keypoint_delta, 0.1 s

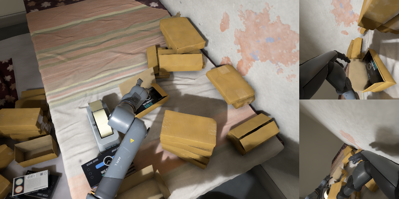R 514 590 321, -98 9 18, 20 23 95, 96, tips 17 -13 122, 29 106 124, 6 107 125, -18 107 121. L -49 747 542, -24 77 60, -67 31 -67, 78, tips 16 26 116, 28 -98 125, 6 -40 65, -18 -107 121. Camera 908, 1 82 58, 100 -1 0

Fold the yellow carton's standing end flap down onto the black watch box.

R500500500 L495511518511504497508510489i500500500m500501501
